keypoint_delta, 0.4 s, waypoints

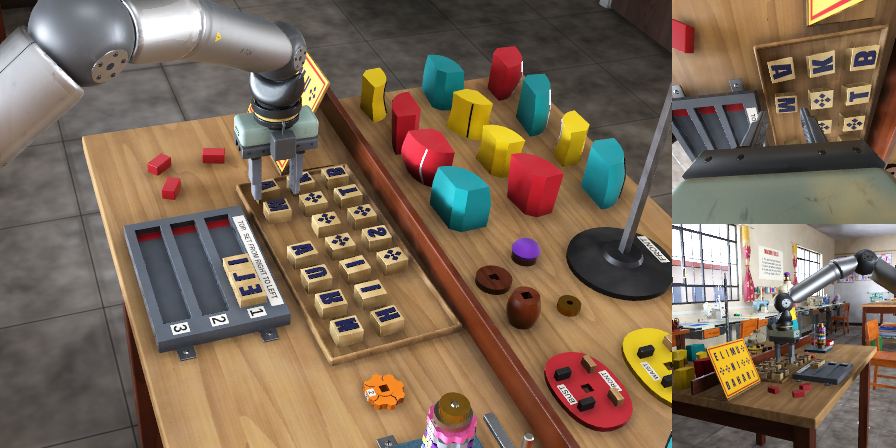R -49 797 1092, 0 100 0, 94 0 33, 47. Base. Camera 1643, 3 62 78, 100 -5 0

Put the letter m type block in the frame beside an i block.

R501505507502500498502500498 B500500500
